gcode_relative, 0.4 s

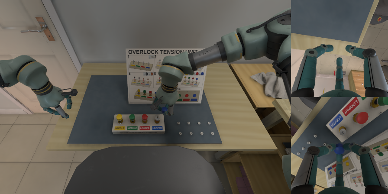R 447 -92 126, 0 0 -100, 94 33 0, 22, tips 0 -19 146, 16 10 146, -16 9 146. L 430 360 138, 0 0 -100, -78 -62 0, 38, tips 0 27 146, 23 -13 147, -24 -14 147. Base. Head -1 52. Camera 102 1 656, 62 -1 -79, -1 -100 0

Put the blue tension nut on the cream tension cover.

T1 G91 G1 X-10.6 Y19.9 Z-12.2 A-0.2 B0.0 C12.5 S6.9
T2 G91 G1 X0.0 Y0.3 Z-0.1 A0.0 B0.0 C0.0 S38.0
